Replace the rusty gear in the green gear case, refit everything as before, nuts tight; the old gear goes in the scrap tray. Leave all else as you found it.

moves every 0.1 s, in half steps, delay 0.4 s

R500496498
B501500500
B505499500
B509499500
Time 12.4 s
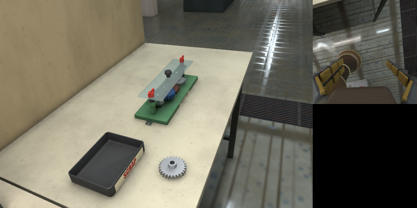C534 R674587472500600499560501580132e683439404

B514498500
R498498498 B519497500
B524496500
B528496501
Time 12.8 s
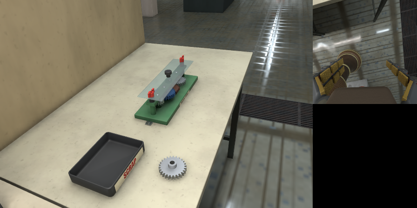C534 R674587473500600499560501580132e683439405

B532496501
B536495500
B539494500
B541494500
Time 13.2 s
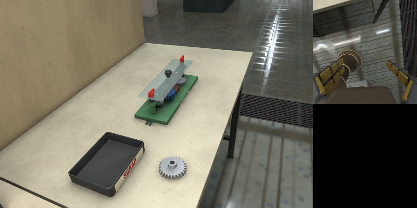C534 R668587479500600499560501580132e677439410

B543494501
B544494501
B546493501
B546493500
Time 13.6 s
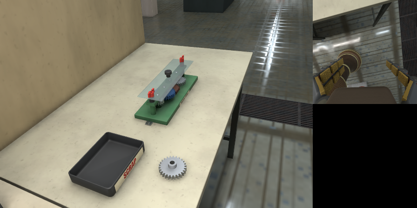C534 R657587489500600499559501580132e667439420

B546493500
B545494500
B545494501
B543494501
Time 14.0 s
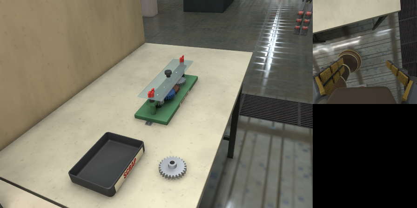C534 R643587502500600499559501581132e654439433

B540494501
B537495500
B535495500
B531495500
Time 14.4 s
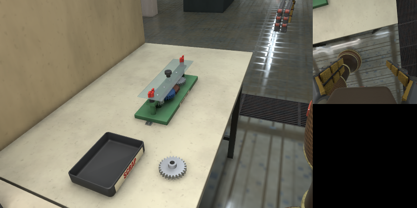C534 R630587515500600499559501581132e641439446

B527496500
B523497500
B518497500
B513498501
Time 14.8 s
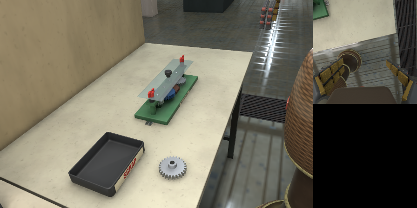C534 R619587525500600499559501581132e630439456

B508499501
hold
hold
hold
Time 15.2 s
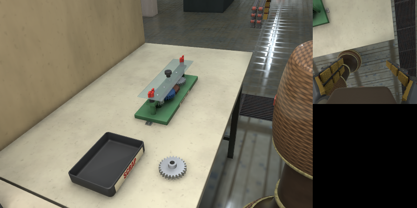C534 R612587531500600499559501581132e623438463

R480498496502500500460
R456498495502498500460
R424498492502492500460
R404496490500484500500
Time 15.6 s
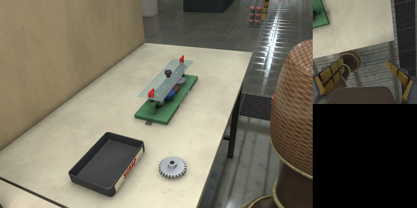C534 R612587532500600499559501581132e621438465

R390496487500480500460
R388496487500480500460
R389496485500480502460
R389496485500478502460
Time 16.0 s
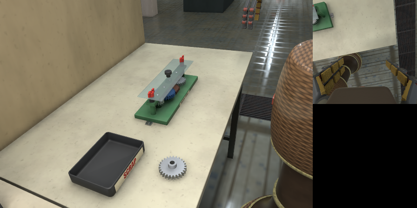C534 R601588531500600500556500583128e617439464

R389496485500478502460
R386496486500478502460
R388496487500478502460
R388496487502478502460
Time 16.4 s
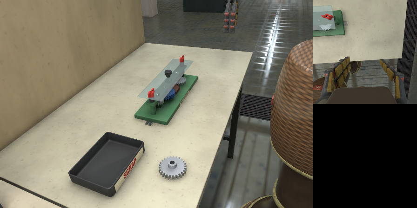C534 R578587530501600500544500590094e606440464

R388496487502480502460
R388498487500480502460
R388502487500478502460
R388508487500478502465
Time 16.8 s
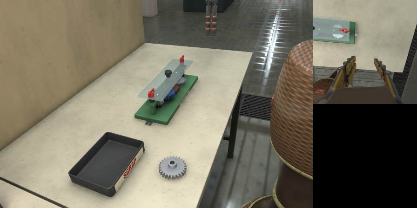C534 R555587527501600500529500596058e595444464

R392522488500478502500
R402536490500480502500
R424550492502484502500
R452556494502490502500
